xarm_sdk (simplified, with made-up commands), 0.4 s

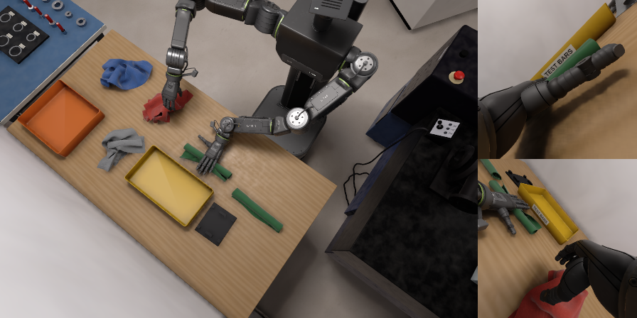R 517 -381 933, 0 0 -100, 99 17 0, 59, tips 13 4 104, 18 74 105, 4 75 106, -10 75 102, -23 76 91. L 634 -146 790, 41 2 -91, -91 1 -41, 81, tips 103 -3 28, 23 -123 79, 4 -129 85, -14 -122 82, -34 -106 68. Base. Camera 874 176 2095, -24 -16 -96, -55 84 0
right.set_servo_cartesian([516.8, -380.6, 933.3, -180.0, 0.1, 99.9])
right.set_gripper_position(619)
right.move_thumb(12.6, 3.5, 104.4)
right.move_index(17.6, 74.5, 105.3)
right.move_middle(3.5, 75.2, 105.5)
right.move_ring(-10.4, 75.2, 101.8)
right.move_little(-23.3, 75.7, 91.5)
left.set_servo_cartesian([633.9, -146.2, 790.3, -156.1, 0.9, -89.9])
left.set_gripper_position(850)
left.move_thumb(103.1, -3.5, 27.9)
left.move_index(22.9, -122.8, 78.8)
left.move_middle(3.9, -129.2, 85.3)
left.move_ring(-14.5, -122.2, 81.7)
left.move_little(-33.8, -106.1, 68.0)
base.move(0.0, 0.0, 0.0)

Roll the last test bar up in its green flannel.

right.set_servo_cartesian([517.9, -380.7, 932.7, -179.9, 0.1, 99.9])
right.set_gripper_position(623)
right.move_thumb(12.1, 3.3, 104.0)
right.move_index(17.7, 75.0, 105.5)
right.move_ring(-9.9, 75.3, 101.7)
right.move_little(-23.4, 76.6, 91.5)
left.set_servo_cartesian([634.8, -146.6, 799.9, -156.6, 0.2, -90.0])
left.move_thumb(103.4, -3.3, 27.9)
left.move_index(23.0, -122.3, 79.1)
left.move_middle(3.3, -128.7, 85.9)
left.move_ring(-14.6, -122.0, 81.9)
left.move_little(-33.8, -104.4, 70.6)
base.move(0.1, -0.1, 0.0)
